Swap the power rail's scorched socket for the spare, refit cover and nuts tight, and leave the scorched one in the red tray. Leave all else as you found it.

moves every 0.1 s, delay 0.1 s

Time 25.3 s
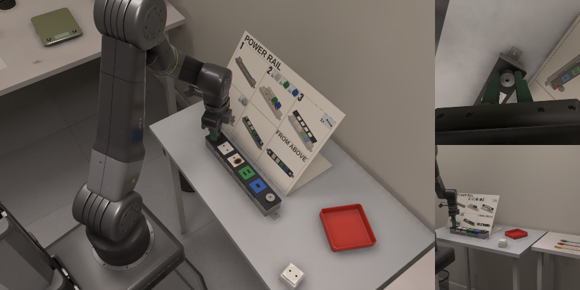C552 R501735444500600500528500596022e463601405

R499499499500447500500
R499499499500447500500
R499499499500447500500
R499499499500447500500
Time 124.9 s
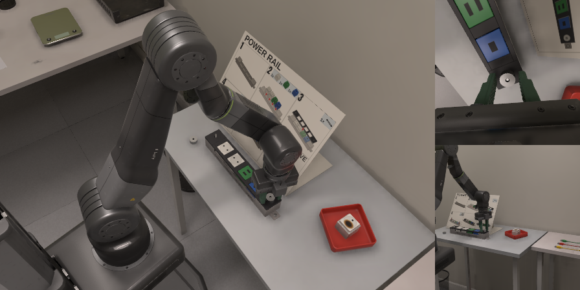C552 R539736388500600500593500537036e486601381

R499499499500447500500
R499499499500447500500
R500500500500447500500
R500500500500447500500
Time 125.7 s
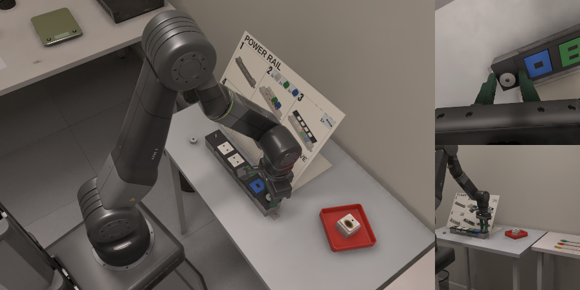C552 R539736388500600500462500592036e485601381

R499500500500448500500
R499500500500447500500
R499499499500447500500
R499499499500447500500
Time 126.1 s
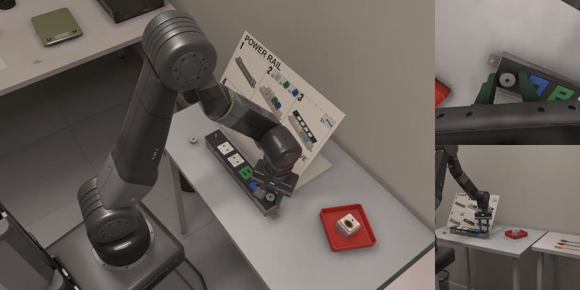C552 R539736388500600500408500538036e486601381

R499499500500447499500
R499499500500449499500
R499499500500458500500
R500500500500469500464
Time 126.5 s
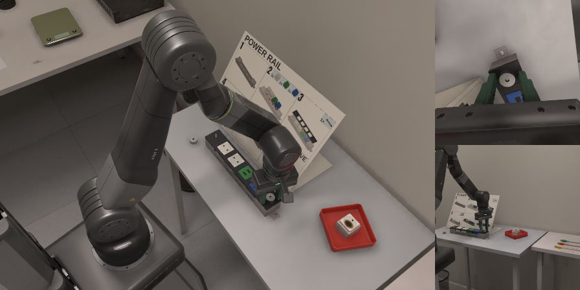C552 R539736388500600500407500464036e485601381

R500500500500483500500
R499499500500493500500
hold
R499500500500501500500
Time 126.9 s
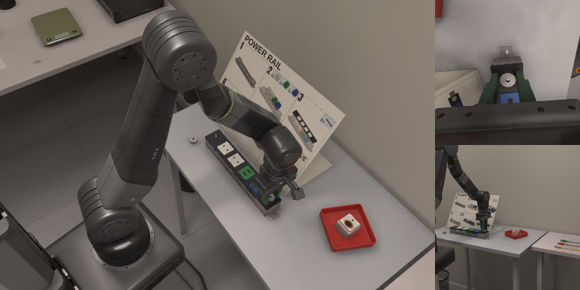C552 R539736388500600500417500444023e486601381

R499500500500508500500
R499501500500517500500
R499501500500532500500
R499501500500546500500
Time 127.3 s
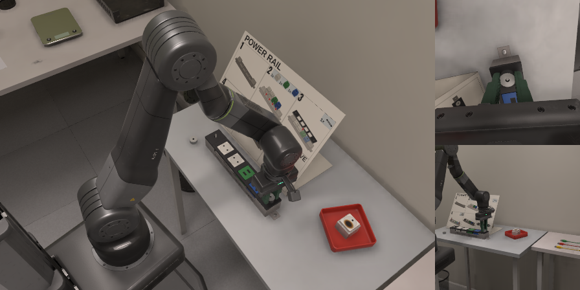C552 R539736388500600500409500460022e486601381

R499501500500552500500
R499501500500553500500
R499501500500554500500
R499501500500554500500
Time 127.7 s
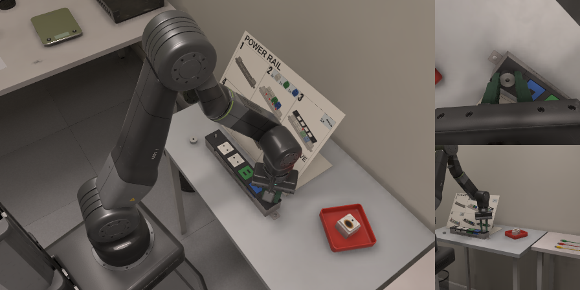C552 R539736388500600500406500534022e486601381

R499501500500554500500
R499500500500554500500
R499500500500553500500
R499500500500553500500
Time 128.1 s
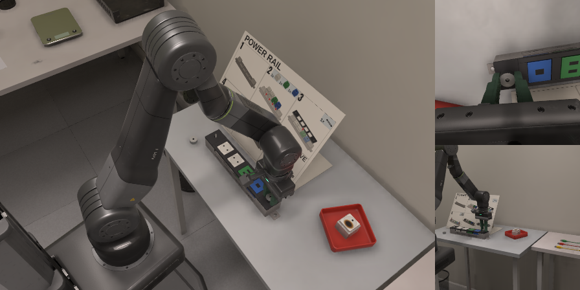C552 R539736388500600500459500591022e485601381

R499500500500553500500
R499500500500553500500
R499500500500553500500
R499500500500553500500
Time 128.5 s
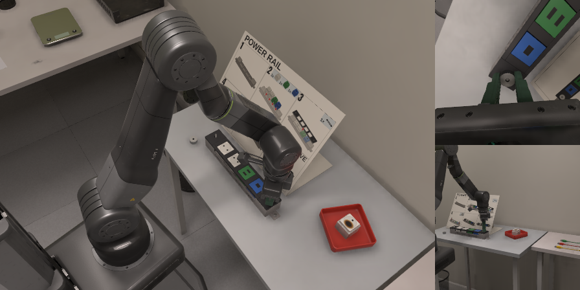C552 R539736388500600500536500593022e485601381

R499500500500553500500
R499500500500553500500
R499500500500553500500
R499500500501553500500
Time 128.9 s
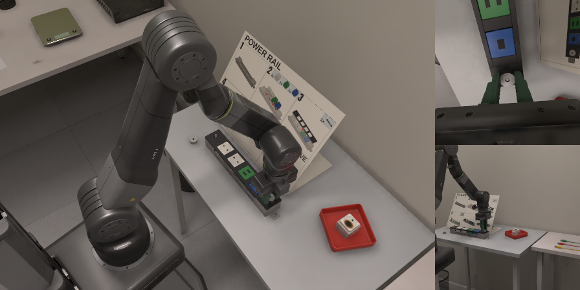C552 R539736388500600500592500540022e486601381

R499500500501553500500
R499500500500553500500
R499500500500553500500
R499500500500551500500
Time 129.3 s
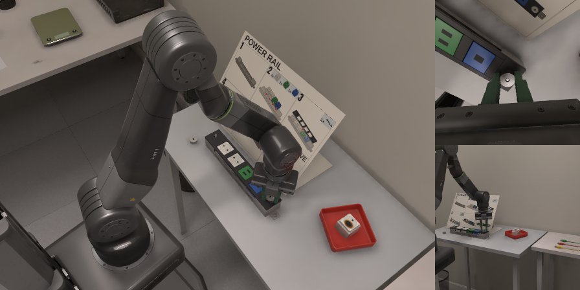C552 R539736388500600500593500463022e486601381

R499500500500542500500
R499500500500531500514
R499500500500518500500
R499500500500507500500
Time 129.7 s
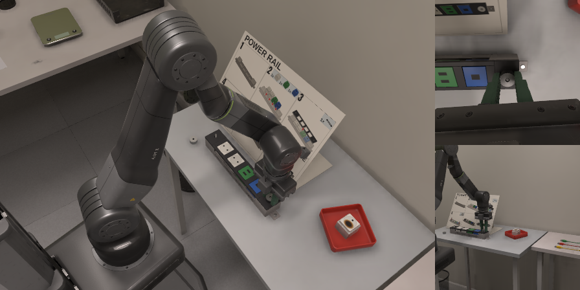C552 R539736388500600500559500419022e486601381

hold
hold
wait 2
R500499500500493500500
R500499499500483500500
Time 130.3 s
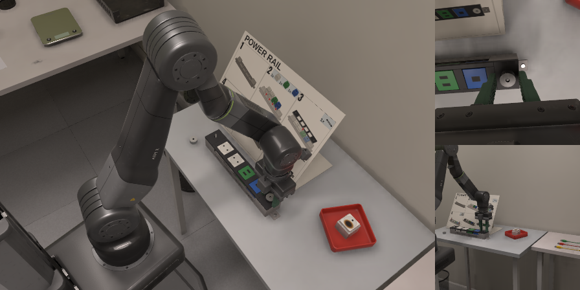C552 R539736388500600500557500418036e486602381

R499499499500467500500
R499499500500454500500
R499500500500448500500
R499500500501447500500
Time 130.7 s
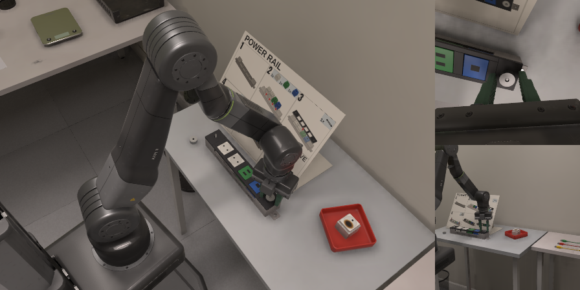C552 R539736388500600500587500451036e486602381

R499499500501447500500
R499499500500447499500
R499500500500447499500
R499500500500447500500
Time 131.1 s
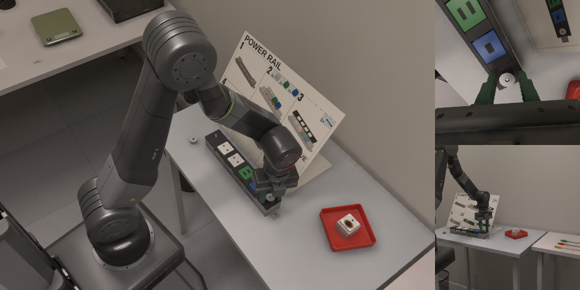C552 R539736388500600500596500527036e486601381

R499499499500447500500
R499499499500447500500
R499499500500448500500
R500499500499448500500
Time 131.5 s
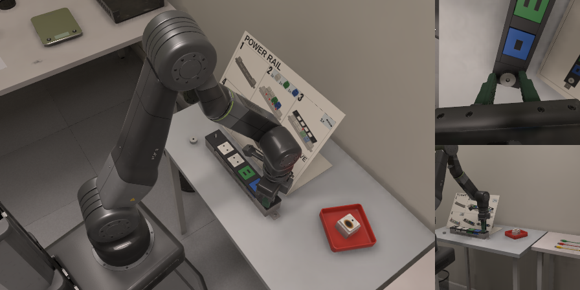C552 R539736387500600501548500588036e486601381

R500500500499447499500
R499500500500447500500
R498499500500447500500
R499499500500447500500
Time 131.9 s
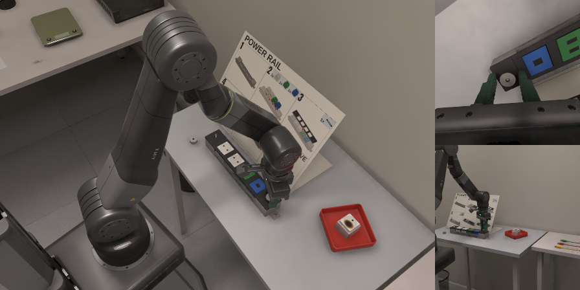C552 R539736388500600500472500596036e486602381

R499499500500447500500
R500500500500447500500
R499500500500447500500
R499500500500447500500
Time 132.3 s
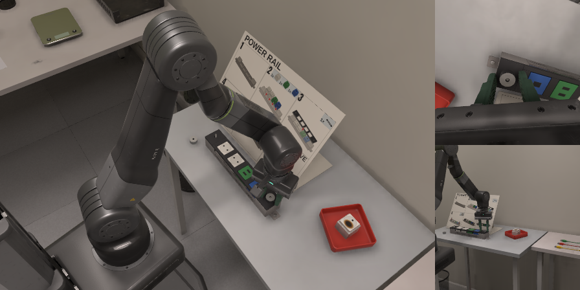C552 R539736388500600500412500547036e486602381

R499499500500447499500
R499499499500449499500
R499499499500458500500
R499499500500470500464
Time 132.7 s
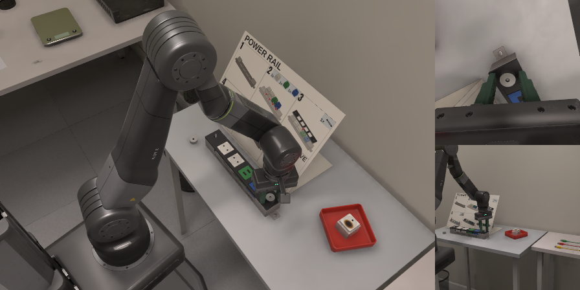C552 R539736388500600500404500471036e486601381

R499500500500483500500
R499500500500492500500
hold
R500499500500501500500
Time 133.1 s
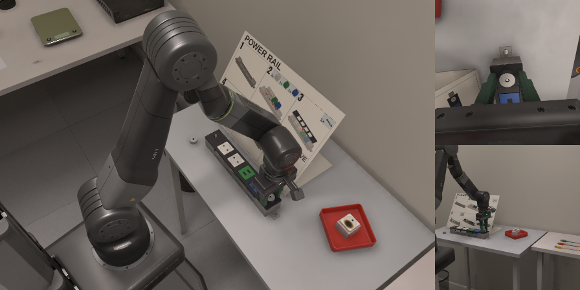C552 R539736388500600500417500444033e486602381

R499499500500508500500
R499499500500518500500
R499499500500534500500
R499499500500548500500
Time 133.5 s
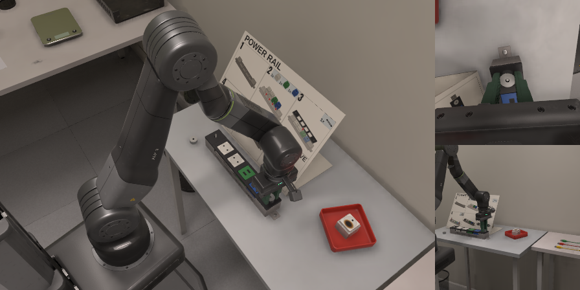C552 R539736388500600500411500455022e486602381

R499499500500554500500
R499499500500556500500
R499499500500556500500
R499499500500556500500
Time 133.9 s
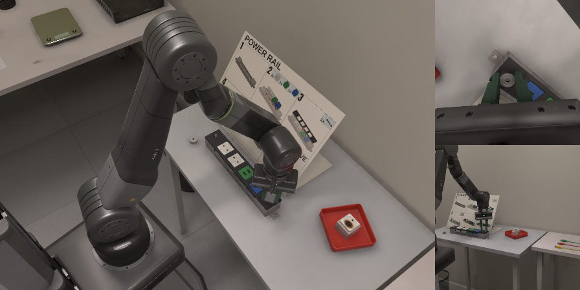C552 R539736388500600500404500529022e486601381

R499499500500556500500
R499499500500556500500
R499499500500556500500
R500499500500555500500
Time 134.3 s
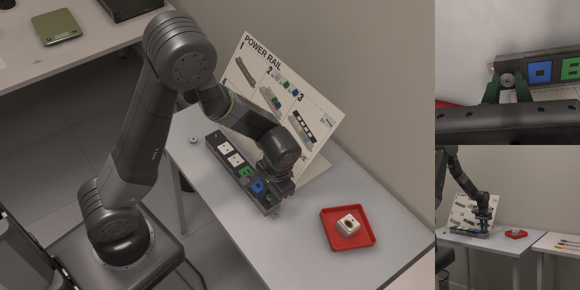C552 R539736388500600500457500590022e486601381

R500499500500555500500
R500499500500556500500
R499499500500556500500
R499499500500556500500
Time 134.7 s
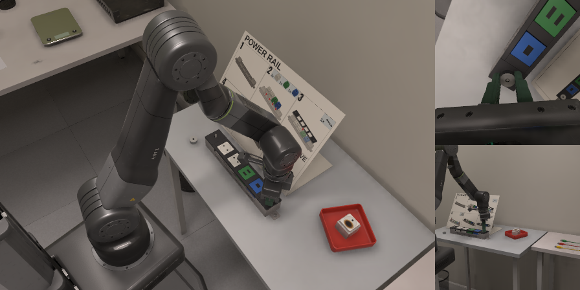C552 R539736388500600500538500593022e486602381

R499499500501556500500
R499499500501556500500
R499499500500556500500
R499499500500554500500
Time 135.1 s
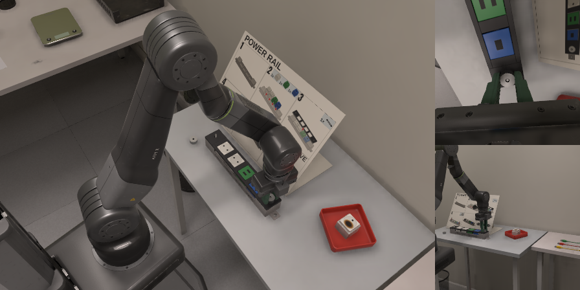C552 R539736388500600500594500534022e486602381

R499499500500546500500
R499499500500536500500
R499499500500521500500
hold
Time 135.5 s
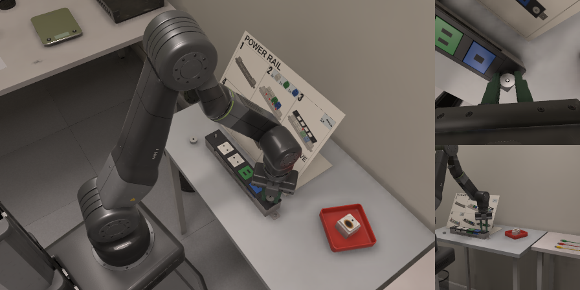C552 R539736388500600500595500469023e486602381

R499499499500503500500
hold
R499499499500502500519
hold
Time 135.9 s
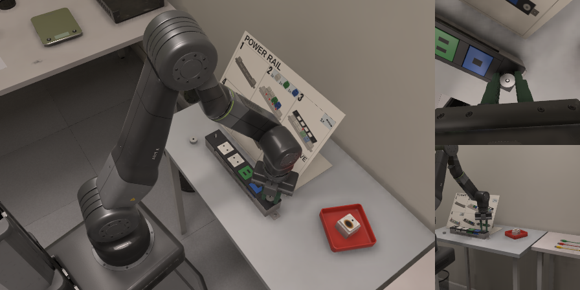C552 R539736388500600500593500463023e486602381

hold
hold
hold
hold
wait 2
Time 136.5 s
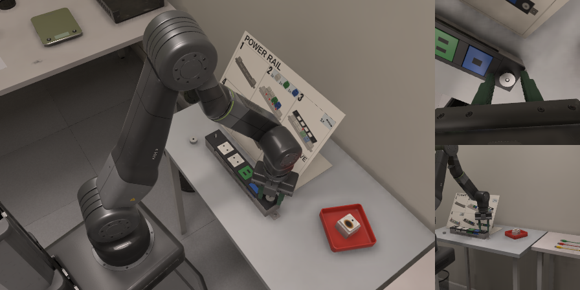C552 R539736387500600500592500462042e486602381

R499498500
R499489500
R498480502500497499500
R491476509500485500500
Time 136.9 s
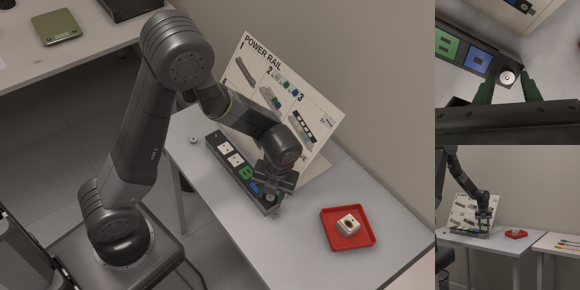C552 R539733388500600500592500462042e485601381

R482477517500472500500
R476486525500461500500
R473495529500454500500
R472499530500452500500
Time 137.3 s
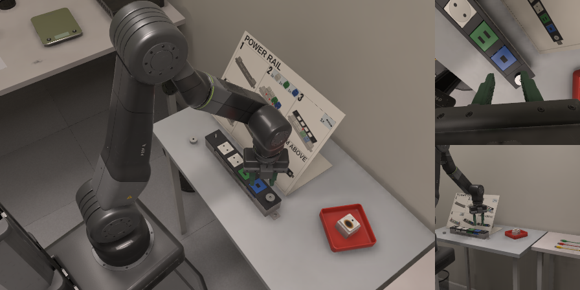C552 R531726396501600500600499507042e474596380

R471500530500452500500
R471500530500451501500
R472500530500451501500
R472500530501452500500
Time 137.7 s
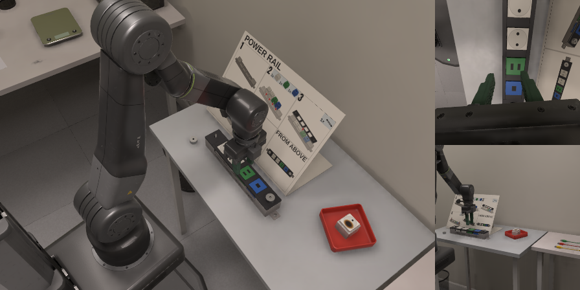C552 R519726409500600499569500572042e467595384

R471499530501452500500
R471499530500451501500
R472500530500451501500
R472500530500452500500
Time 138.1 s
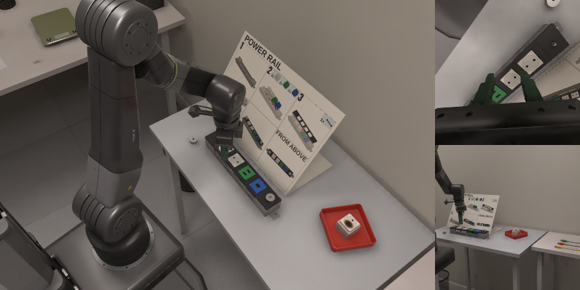C552 R507726422500600499504501600042e461594387

R472499530501452500500
R472499530500451501500
R472500530500451501500
R472504530500452500500
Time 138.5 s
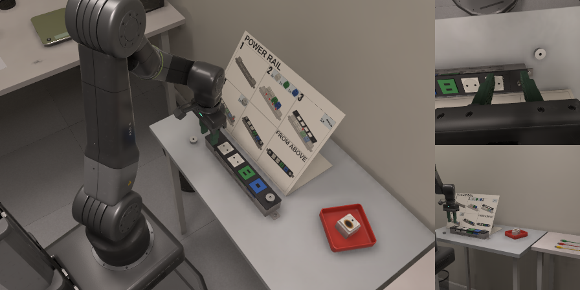C552 R495726435501600499436501577042e456595392

R473509528501454500500
R478522523501462501500
R484533516500472501500
R492531509500485500500
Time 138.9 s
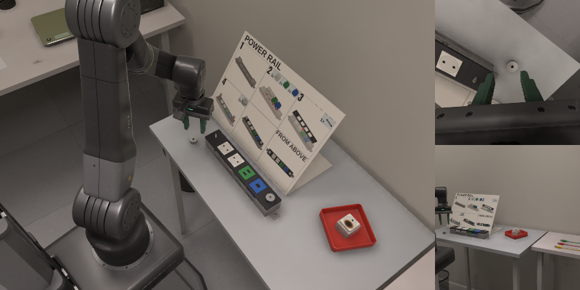C552 R484733447500600500403500525042e453598401

R497521502500495500500
R500510499
hold
R500499499501500500500
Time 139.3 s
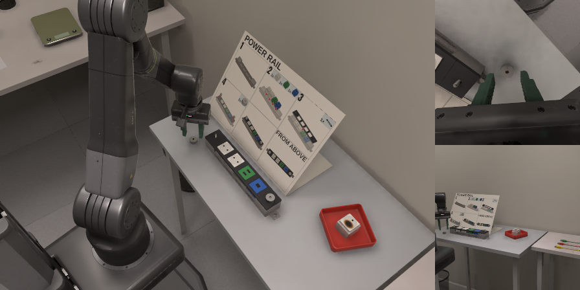C552 R483741448500600499401500516042e454602410

hold
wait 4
R501500499
hold
hold
